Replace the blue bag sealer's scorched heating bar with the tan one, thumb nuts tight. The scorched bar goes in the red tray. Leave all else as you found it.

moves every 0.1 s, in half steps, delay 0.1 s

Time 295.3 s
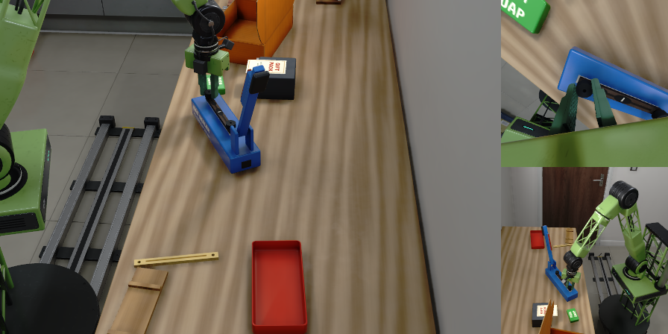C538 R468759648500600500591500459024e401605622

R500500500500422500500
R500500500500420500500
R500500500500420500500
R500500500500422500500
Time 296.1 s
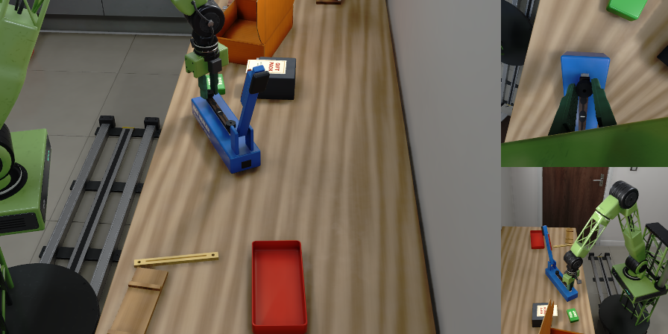C538 R468758648500600500571500571024e401605622

R500500500500422500500
R500500500500420500500
R500500500500420500500
R500500500500422500500
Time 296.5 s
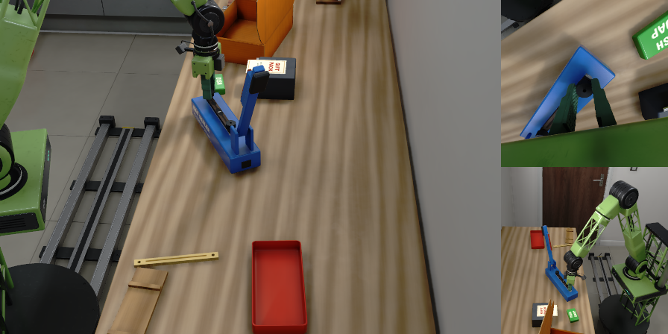C538 R468758648500600500518500598024e401605622

R500500500500440500500
R500500500500470500500
hold
hold
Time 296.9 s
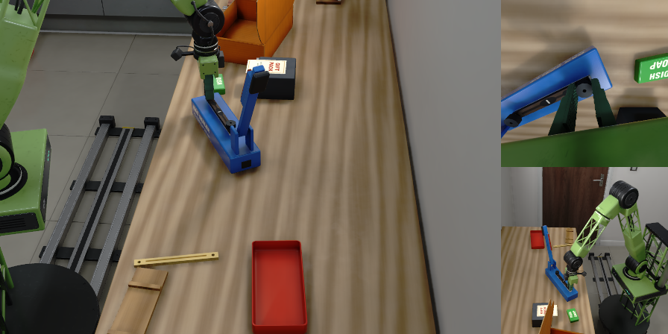C538 R468758648500600500483500599024e401605622

R500500500500502500510
hold
R500500500500500500500
hold
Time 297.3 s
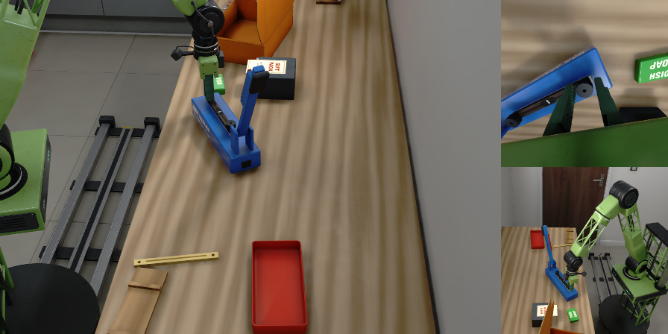C538 R468758648500600500484500599034e401605622

R500500500500506500500
R500500500500534500500
R500500500500562500500
R500500500500576500500
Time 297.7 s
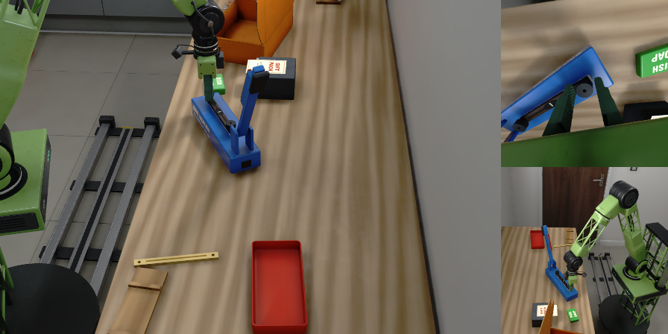C538 R468758648500600500501500600034e401605622

R500500500500580500500
R500500500500580500500
R500500500500578500500
R500500500500578500500
